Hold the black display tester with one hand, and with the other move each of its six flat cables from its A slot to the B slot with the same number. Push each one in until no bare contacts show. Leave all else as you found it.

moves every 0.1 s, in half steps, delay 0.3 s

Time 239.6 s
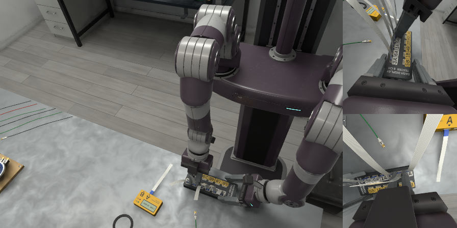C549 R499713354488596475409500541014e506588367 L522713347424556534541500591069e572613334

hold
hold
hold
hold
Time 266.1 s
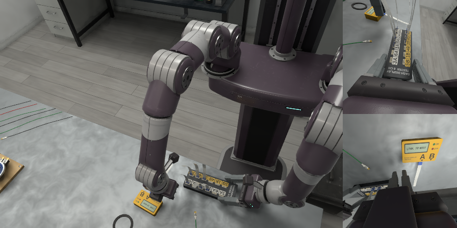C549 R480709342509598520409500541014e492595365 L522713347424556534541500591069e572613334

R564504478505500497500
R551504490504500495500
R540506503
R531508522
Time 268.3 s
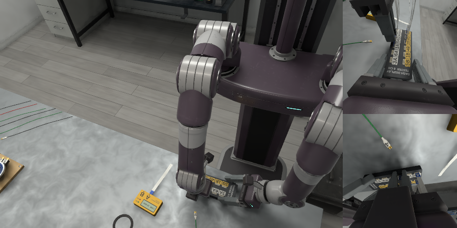C549 R503713348511596526409499540014e506595360 L522713347424556534541500591069e572613333

hold
hold
hold
hold
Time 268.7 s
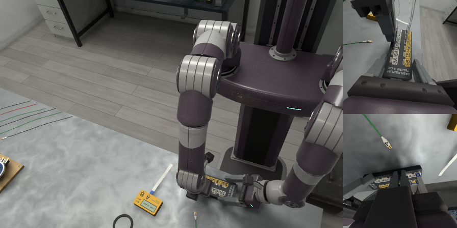C549 R503713348511596526409499541010e506595360 L522713347424556534541500591069e572613333

R500494500
R500488500
R500482500
R498480497
R494490485
R486498471
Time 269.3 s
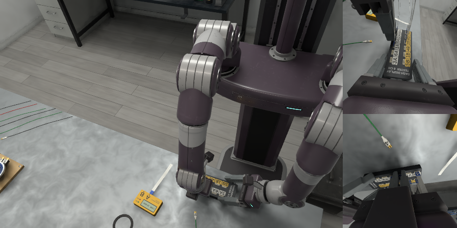C549 R503711348511596525409499540010e506593361 L522713347424556534541500591069e572613333

R481502458
R482500451
R494498456
R509494463
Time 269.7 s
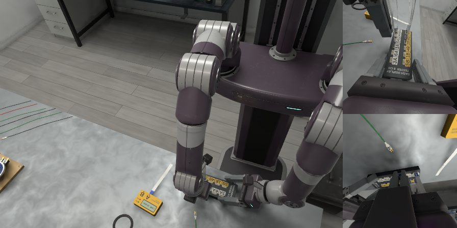C549 R500710340511596526409499540010e505595360 L522713347424556534541500591069e572613333

R527488471
R542484477
R550484479
R550484483
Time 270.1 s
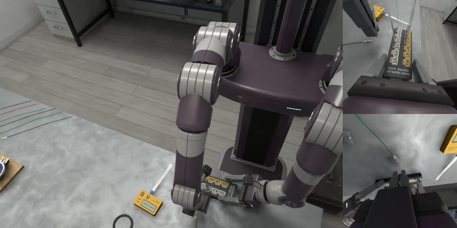C549 R502709333511596526409499541010e507598358 L522713347424556534541500591069e572613334

R544486496
R535490513499500498500
R530496534
R528498551
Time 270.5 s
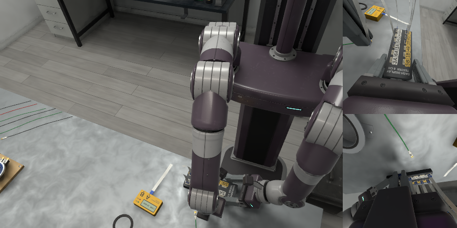C549 R513705330510596525409499540010e514595357 L522713347424556534541500591069e572613334

R529498557
R528500555
R524510546
R518520536
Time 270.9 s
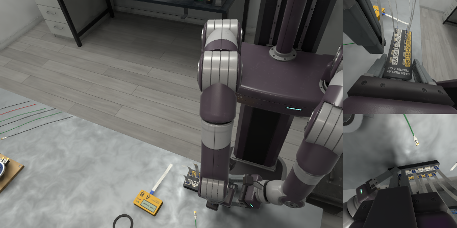C549 R518705339511596525409500540010e518590359 L522713347424556534541500591069e572613333

R511524524
R506524515
R504514507
R501504502
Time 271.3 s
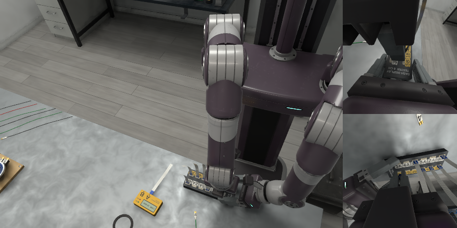C549 R523709348511596525409500540010e520590360 L522713347424556534541500591069e572613333

hold
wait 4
R500502500
R503506501
R503506501
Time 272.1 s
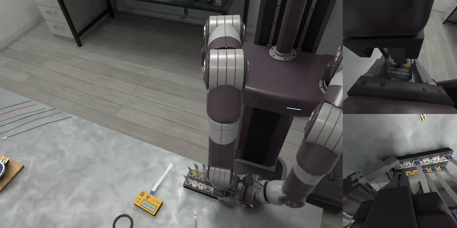C549 R523711348511596525409500540010e520591359 L522713347424556534541500591069e572613333

R500504500
R500506500
R500508500
R500508500
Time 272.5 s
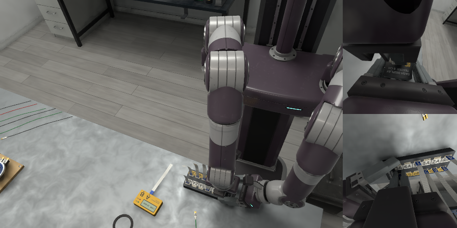C549 R523712348511596525409500540010e520592359 L522713347424556534541500591069e572613333

hold
hold
hold
R500510500500500500500
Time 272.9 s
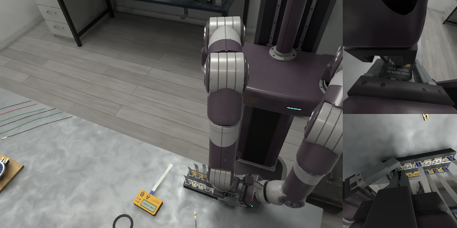C549 R523712348511596526409500540010e520593359 L522713347424556534541500591069e572613333

R500514500502500499500
hold
hold
R500506500
R500502500
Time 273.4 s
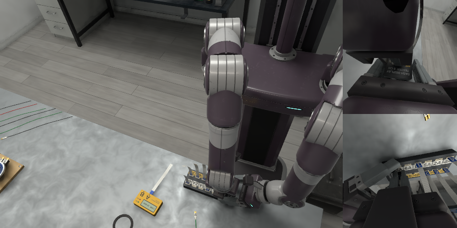C549 R523713348511596527408500540010e520594358 L522713347424556534541500591069e572613333

hold
hold
R500502500500500500510
R500502500500500500504
hold
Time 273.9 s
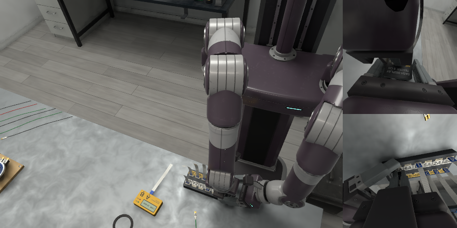C549 R523713348511596527408500540010e520594358 L522713347424556534541500591069e572613333

hold
R499490498
R497476495
R494466490
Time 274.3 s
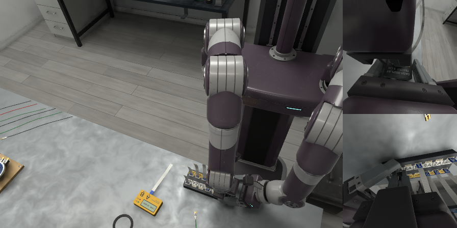C549 R523714348511596527408500540014e520594358 L522713347424556534541500591069e572613333

R492464486
R488470479
R483482470500500500500
R477492458
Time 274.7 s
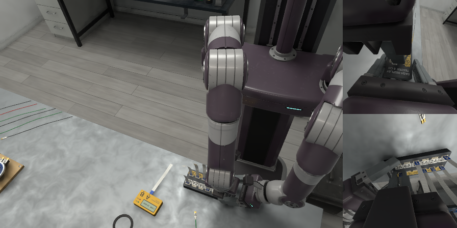C549 R522707346511596527409500540014e520589360 L522713347424556534541500591069e572613333

R472498449
R471502448
R474502453
R473504467
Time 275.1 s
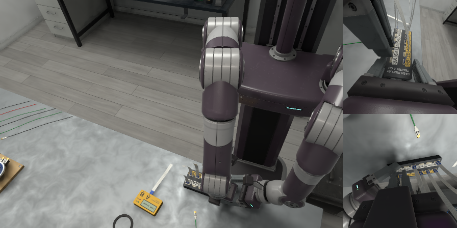C549 R517705337512596527409500541014e517592358 L522713347424556534541500591069e572613333

R469510485498500501500
R466516501
R463518511497500502500
R468518520
